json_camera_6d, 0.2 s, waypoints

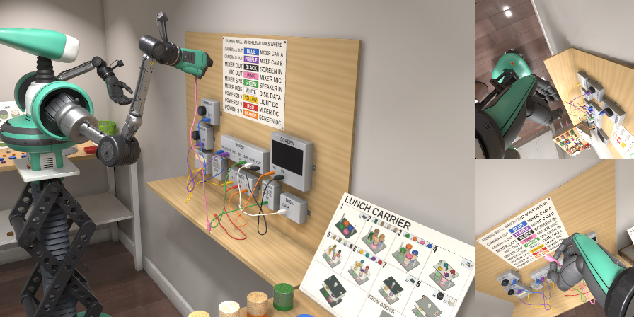R -124 -285 1507, 3 19 98, 100 0 -3, 0, tips 19 36 106, 18 56 108, 7 45 62, -10 43 56, -22 42 51. L -485 -286 2179, 78 36 -51, 5 -85 -52, 20, tips 15 -29 124, 21 -64 125, 4 -65 125, -12 -65 122, -28 -67 109. Base. Camera 737, 1 -96 -28
{"right": {"position": [-0.124, -0.285, 1.507], "rotation": [0.011, -0.982, 0.188, 0.999, 0.004, -0.034], "gripper": 0.000, "thumb": [0.019, 0.036, 0.106], "index": [0.018, 0.056, 0.108], "middle": [0.007, 0.045, 0.062], "ring": [-0.010, 0.043, 0.056], "little": [-0.022, 0.042, 0.051]}, "left": {"position": [-0.485, -0.286, 2.179], "rotation": [0.628, -0.378, 0.680, 0.053, -0.851, -0.522], "gripper": 0.020, "thumb": [0.015, -0.029, 0.124], "index": [0.021, -0.064, 0.125], "middle": [0.004, -0.065, 0.125], "ring": [-0.012, -0.065, 0.122], "little": [-0.028, -0.067, 0.109]}, "base": [0.000, 0.000, 0.000]}

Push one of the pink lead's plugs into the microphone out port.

{"right": {"position": [-0.122, -0.283, 1.506], "rotation": [0.012, -0.982, 0.188, 0.999, 0.006, -0.034], "gripper": 0.000, "thumb": [0.020, 0.047, 0.100], "index": [0.020, 0.045, 0.102], "middle": [0.007, 0.045, 0.063], "ring": [-0.010, 0.043, 0.056], "little": [-0.022, 0.042, 0.051]}, "left": {"position": [-0.484, -0.285, 2.178], "rotation": [0.629, -0.377, 0.680, 0.055, -0.851, -0.522], "gripper": 0.020, "thumb": [0.015, -0.029, 0.124], "index": [0.021, -0.064, 0.125], "middle": [0.004, -0.065, 0.125], "ring": [-0.012, -0.065, 0.122], "little": [-0.028, -0.067, 0.109]}, "base": [-0.004, 0.038, -0.001]}
